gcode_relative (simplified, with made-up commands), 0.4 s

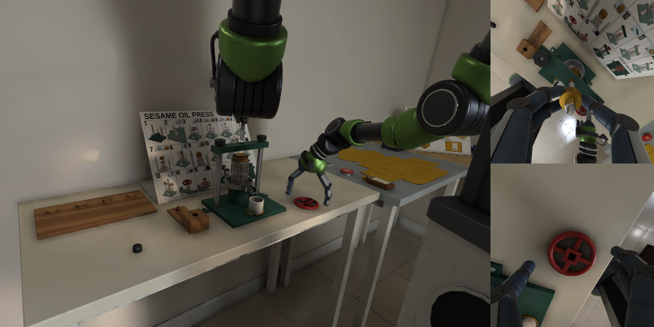R 575 -148 857, 0 0 -100, -65 -76 0, 113, tips 0 -66 146, 12 65 147, -12 65 147. L 620 81 1106, -1 0 -100, 86 -51 -1, 23, tips 0 20 145, 12 -20 147, -12 -19 146. Base. Camera -207 314 1242, 91 -27 -31, -26 -96 8

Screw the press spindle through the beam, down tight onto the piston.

T1 G91 G1 X0.0 Y0.0 Z0.0 A0.0 B0.0 C0.0 S113.6
T2 G91 G1 X0.5 Y-0.2 Z-0.8 A0.0 B0.0 C0.0 S7.8
